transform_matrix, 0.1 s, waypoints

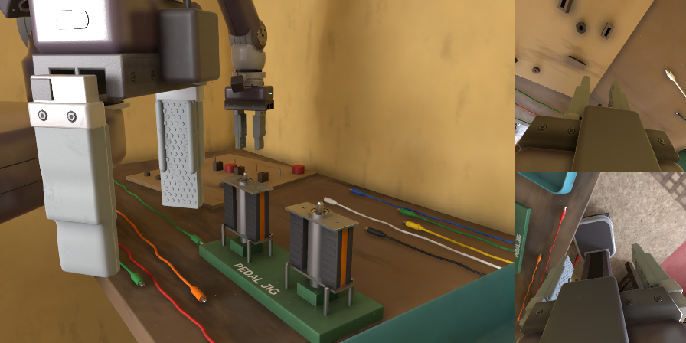R 331 -112 211, 0 0 -100, 0 -100 0, 94. L 176 585 113, 1 -2 -100, 99 -13 1, 32. Base. Camera 470 -338 304, -28 93 -25, 96 29 -1
right matrix: 1.000 0.000 -0.001 0.331 0.000 -1.000 0.000 -0.112 -0.001 0.000 -1.000 0.211; gripper: 0.094
left matrix: 0.130 0.991 0.011 0.176 0.991 -0.130 -0.020 0.585 -0.019 0.014 -1.000 0.113; gripper: 0.032
base: 0.000 0.000 0.000

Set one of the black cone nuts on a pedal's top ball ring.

right matrix: 1.000 0.000 -0.001 0.331 0.000 -1.000 -0.001 -0.113 -0.001 0.001 -1.000 0.211
left matrix: -0.037 0.999 0.005 0.141 0.999 0.037 -0.006 0.653 -0.006 0.005 -1.000 0.068
